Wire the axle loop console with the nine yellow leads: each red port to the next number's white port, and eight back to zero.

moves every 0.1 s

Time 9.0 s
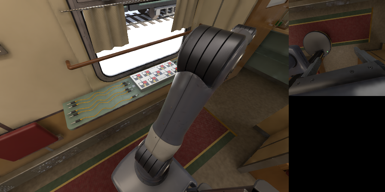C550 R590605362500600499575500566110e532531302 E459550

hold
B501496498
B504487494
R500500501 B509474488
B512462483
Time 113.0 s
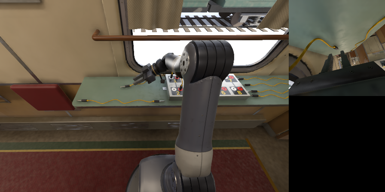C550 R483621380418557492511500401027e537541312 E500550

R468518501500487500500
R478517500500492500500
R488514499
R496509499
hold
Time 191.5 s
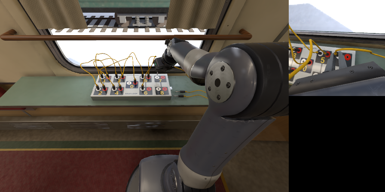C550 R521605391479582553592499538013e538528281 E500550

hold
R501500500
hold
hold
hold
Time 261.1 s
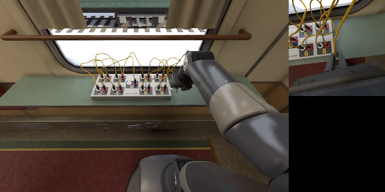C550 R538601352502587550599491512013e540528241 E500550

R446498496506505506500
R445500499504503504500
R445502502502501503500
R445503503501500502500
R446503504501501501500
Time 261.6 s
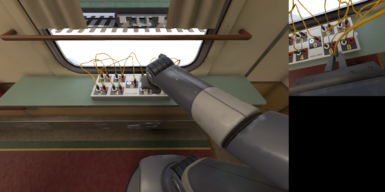C550 R512601351499583556600498505013e547527247 E500550

R446503505501501501500
R449503508501500501500
R455504518501500501500
R464505530501500501500
R475506541
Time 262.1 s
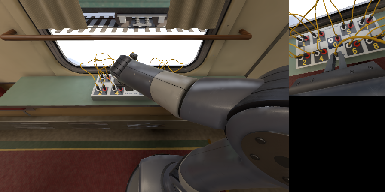C550 R483603359499582557600499504013e536526265 E500550

R485505548
R493504543
R498502532
R500500519
R501499508
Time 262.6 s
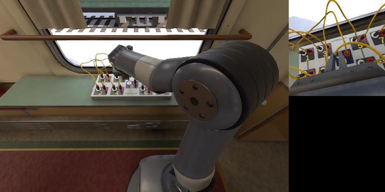C550 R479606378498582557600499504013e526528280 E500550

hold
hold
hold
hold
R501503499
R501507499
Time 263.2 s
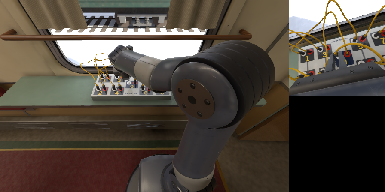C550 R479607379498582557600499504013e526528280 E500550

R501511499499500500500
R501512499
R501510499
R501506499
R501503499
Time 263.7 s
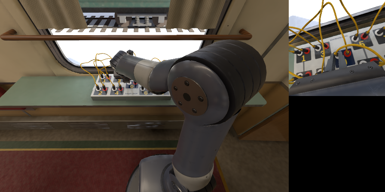C550 R479612378498582557600499504013e525529282 E500550

hold
hold
hold
R501503500
R501506500
R501510499
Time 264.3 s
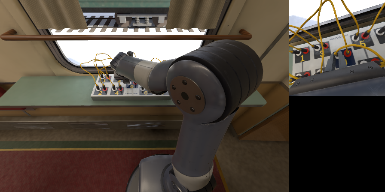C550 R479613379498582557600499504013e524529282 E500550

R501514499
R501517499
R501519500
R501519500
R501516500
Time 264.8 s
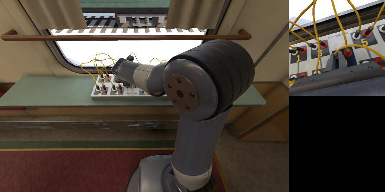C550 R478618379498581559600500504013e523530284 E500550

hold
R501515499
R501506499
R501498499
R501496499
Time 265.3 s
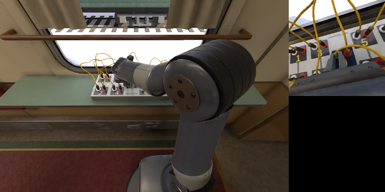C550 R479617378498582558600499504013e523530283 E500550

hold
hold
R501496499500500500510
R501496499500500500508
hold
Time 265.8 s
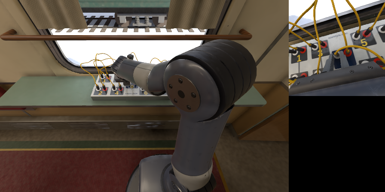C550 R479617378498582557600499504021e523530283 E500550

hold
hold
R501497497
R501491493
R501481486
R501473479501500500505
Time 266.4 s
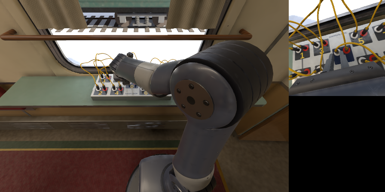C550 R479611374498582557600499504021e525528280 E500550

R502470472
R502472467500500500539
R501478462
R501484458
R501484456
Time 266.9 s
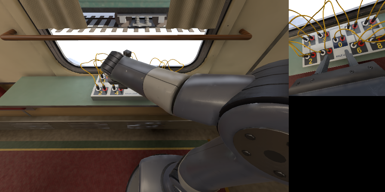C550 R479599354498582558600499504057e536526265 E500550

R501481457
R500480460
R500479463
R501483471
R501488480
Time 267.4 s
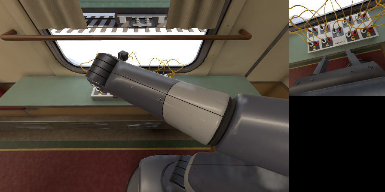C550 R479589336498582558600499504060e548526255 E500550

R501494490
hold
hold
hold
hold
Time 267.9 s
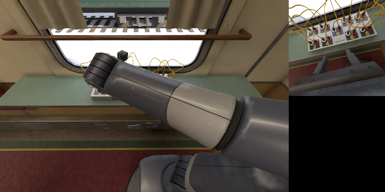C550 R479588334498582557600499504060e550526254 E500550

hold
hold
hold
hold
hold
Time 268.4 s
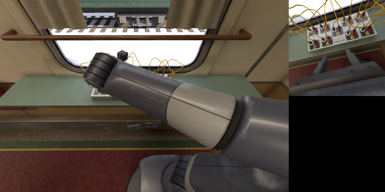C550 R479588334498582557600499504060e550526254 E500550

done
